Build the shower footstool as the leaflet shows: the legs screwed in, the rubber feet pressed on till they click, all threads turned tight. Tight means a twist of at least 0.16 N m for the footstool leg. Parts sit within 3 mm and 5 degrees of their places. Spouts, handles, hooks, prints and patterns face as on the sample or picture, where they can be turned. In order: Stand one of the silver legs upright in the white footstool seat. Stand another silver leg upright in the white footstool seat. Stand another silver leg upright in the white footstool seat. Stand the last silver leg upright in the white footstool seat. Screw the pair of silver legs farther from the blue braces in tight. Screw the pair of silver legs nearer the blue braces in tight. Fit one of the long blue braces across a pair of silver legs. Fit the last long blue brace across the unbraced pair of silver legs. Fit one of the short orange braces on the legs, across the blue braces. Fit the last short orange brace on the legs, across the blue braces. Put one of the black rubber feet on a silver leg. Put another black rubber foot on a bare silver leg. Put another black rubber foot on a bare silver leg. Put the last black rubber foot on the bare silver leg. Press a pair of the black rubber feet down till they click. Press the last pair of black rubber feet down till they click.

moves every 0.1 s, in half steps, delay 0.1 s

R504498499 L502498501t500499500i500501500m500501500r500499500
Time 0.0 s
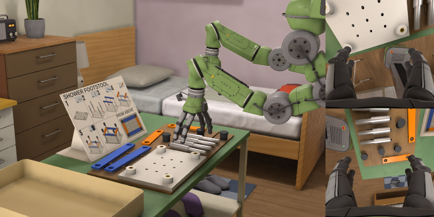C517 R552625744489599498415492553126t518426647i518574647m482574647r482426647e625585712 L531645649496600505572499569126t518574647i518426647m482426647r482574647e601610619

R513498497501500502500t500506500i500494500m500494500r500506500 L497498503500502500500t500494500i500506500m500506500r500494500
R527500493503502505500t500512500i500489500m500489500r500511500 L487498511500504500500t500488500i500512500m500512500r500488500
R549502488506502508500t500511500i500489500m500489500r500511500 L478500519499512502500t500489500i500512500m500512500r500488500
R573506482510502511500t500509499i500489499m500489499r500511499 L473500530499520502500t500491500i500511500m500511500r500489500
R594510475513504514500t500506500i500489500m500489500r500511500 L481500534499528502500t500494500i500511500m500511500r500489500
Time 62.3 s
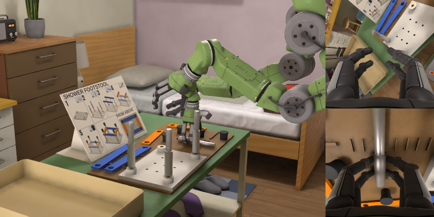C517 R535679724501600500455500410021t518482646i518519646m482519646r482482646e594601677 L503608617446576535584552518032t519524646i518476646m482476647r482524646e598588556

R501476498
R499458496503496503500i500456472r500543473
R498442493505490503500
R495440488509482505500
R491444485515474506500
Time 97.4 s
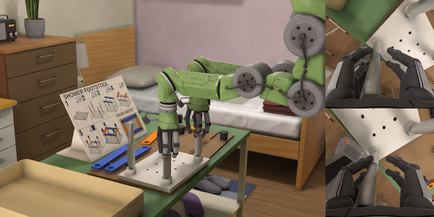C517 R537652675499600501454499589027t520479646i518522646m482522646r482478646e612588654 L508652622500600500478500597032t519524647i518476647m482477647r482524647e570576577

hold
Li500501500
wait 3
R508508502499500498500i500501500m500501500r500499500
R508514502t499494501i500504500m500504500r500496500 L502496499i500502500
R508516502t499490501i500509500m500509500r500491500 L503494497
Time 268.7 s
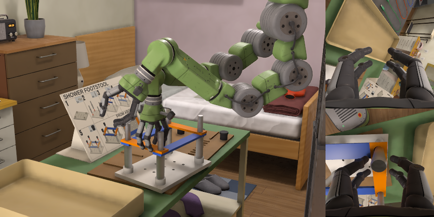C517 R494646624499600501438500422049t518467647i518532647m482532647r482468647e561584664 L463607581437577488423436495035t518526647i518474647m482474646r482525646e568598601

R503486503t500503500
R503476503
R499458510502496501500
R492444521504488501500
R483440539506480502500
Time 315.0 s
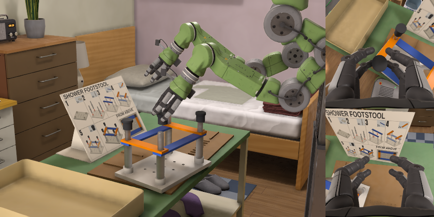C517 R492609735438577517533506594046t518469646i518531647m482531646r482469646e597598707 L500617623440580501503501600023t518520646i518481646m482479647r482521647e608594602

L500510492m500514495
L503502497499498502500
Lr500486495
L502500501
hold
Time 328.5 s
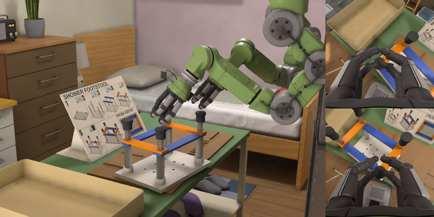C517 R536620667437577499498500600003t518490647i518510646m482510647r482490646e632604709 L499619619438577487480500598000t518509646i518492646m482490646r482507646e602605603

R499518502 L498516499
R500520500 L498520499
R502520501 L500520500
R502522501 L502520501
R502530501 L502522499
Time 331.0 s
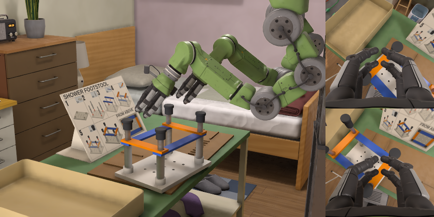C517 R520617679438578499498500600003t518490647i518510646m482510647r482489647e624605702 L483617630439579494491500600005t518510646i518490646m482490647r482510646e587603608

R434512555 L429512558501518502500
R449512542 L446510546501514502500
R468508527 L467508531501510502500
R486502513 L486504515
R499500504
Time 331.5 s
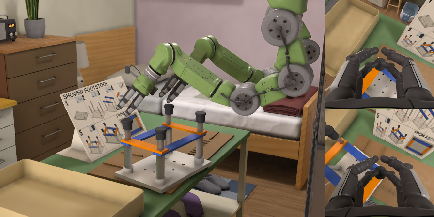C517 R506620690438578499498500600003t518490647i518510646m482510647r482490647e614606700 L468619642438578501502500600005t518510646i518490646m482490647r482510646e573601615

L502498499
hold
hold
R502504501 L502504501
R502508499 L502506501
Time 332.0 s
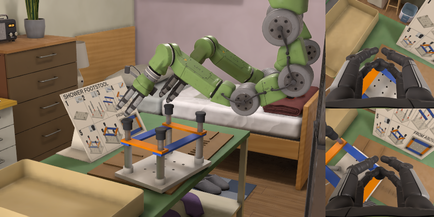C517 R506620690438578499498500600003t518490647i518510646m482510647r482490647e613606700 L468619643438578502503500600005t518510646i518490646m482490647r482510646e572601615

R504512499499500502500 L504512499
R507516498 L506518500498500501500
R506520500 L504520499
R504522499 L502520499
R502532501 L502526499
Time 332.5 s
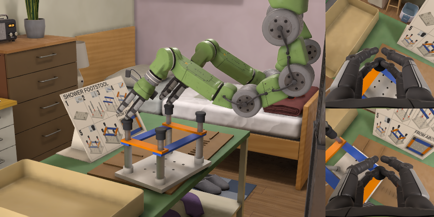C517 R506623690436577499498500600003t518490647i518510646m482510647r482490647e615607700 L468623643437578501503501600005t518510646i518490646m482490646r482510646e574603614

R502540501 L501534498
R502548501 L501542498r500500501
R502554501 L500548500
R502558501m500499501r500499501 L500552500
R502560501 L498556499m500501501
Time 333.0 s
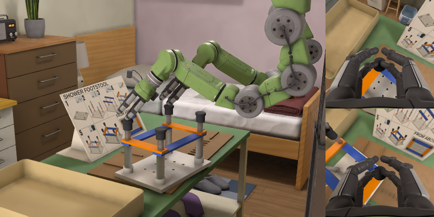C517 R506623690434575499498499600003t518490647i518510646m482511646r482490646e616608700 L469623643435576502502500600005t518510646i518490646m482489646r482510646e574603614

R502562501 Lm500501502r500500502
Rm500498502r500499502 L499556498
hold
Lm500502502r500501502
Rt500498499i500502500m500501502r500497502 Lt500503500i500497500m500499502r500504502
R501558498t500492500i500508501m500507503r500491503 L498554499t500508500i500492500m500492502r500511502
R502554499t500487500i500514500m500515502r500483502 L498550499t500513500i500487500m500483502r500519502
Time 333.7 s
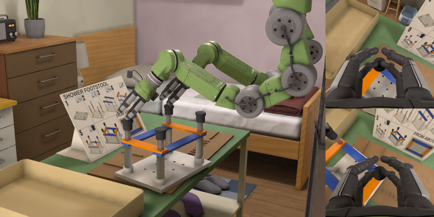C517 R506623690433575499498499600003t518490647i518510646m482510646r482490646e615608700 L469623643435576502502500600006t518511646i518489646m482490646r482510646e574603614

R502544501t500483500i500517500m500524502r500474502 L498540499t500516501i500483501m500474502r500528502
R504532501t500484500i500517500m500532502r500466502 L501526498t500515500i500484500m500467502r500535502
R504518499t500489500m500536503r500462503 L502512499t500510500m500464503r500538502
R502504499m500536503r500463502 L502500499m500466502r500535501
R496474501m500511501r500486501 L498464501i500497500m500496500r500504500
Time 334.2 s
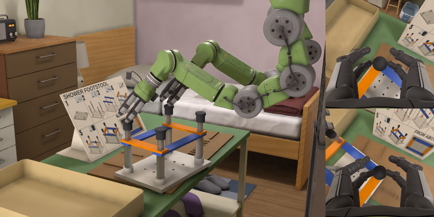C517 R507625690437578499498500600045t518469647i518530647m482531646r482469646e616608700 L469626642438578501503501600045t518531647i518470647m482465647r482536647e574604614

R502454501m500493500r500508500 L502454501m500509500r500489501
R506438500m500487500r500515501 L504440499m500513500r500485501
R507422498m500490500 L507422498m500509500e475480508
R504412499e482484497 L504412499r500495500e470472513
R500410500r500503500 L500408500
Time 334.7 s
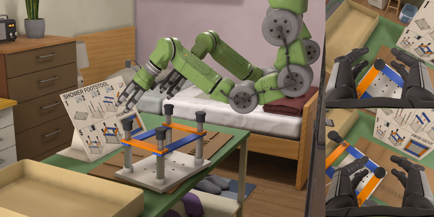C517 R506612690437578499498500600049t518467647i518532647m482536647r482464647e611604700 L469612643437578501503501600050t518533647i518467647m482465647r482535647e571599616

R498426499 L499424502
R500450500m500499500 L500448500
R504474501 L502474499
L504488499
hold
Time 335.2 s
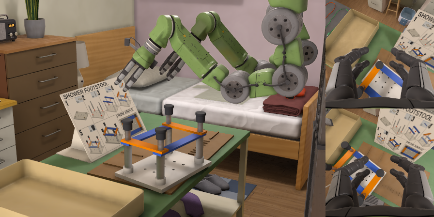C517 R506596690437578499498500600049t518467647i518532647m482533647r482467647e604597699 L468595643437578501503501600050t518533647i518467647m482467647r482533647e565592618

R502500499
hold
hold
hold
L502502501
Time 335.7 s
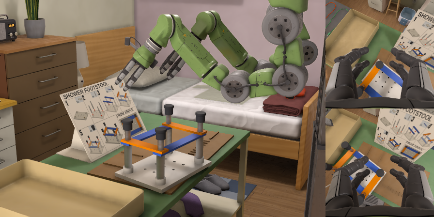C517 R506596690437578499498500600049t518467647i518532647m482533647r482467647e604597699 L468595643437578501503501600050t518533647i518467647m482467647r482533647e565592618

hold
hold
hold
hold
hold
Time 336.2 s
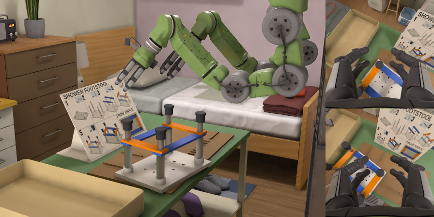C517 R506596690437578499498500600049t518467647i518532647m482533647r482467647e604597699 L468595643437578501503501600050t518533647i518467647m482467647r482533647e565592618

hold
hold
hold
hold
hold
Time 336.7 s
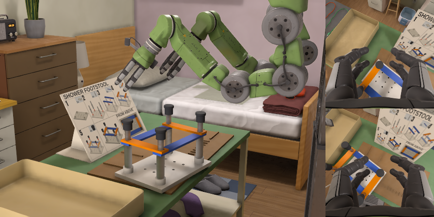C517 R506596690437578499498500600049t518467647i518532647m482533647r482467647e604597699 L468595643437578501503501600050t518533647i518467647m482467647r482533647e565592618

done
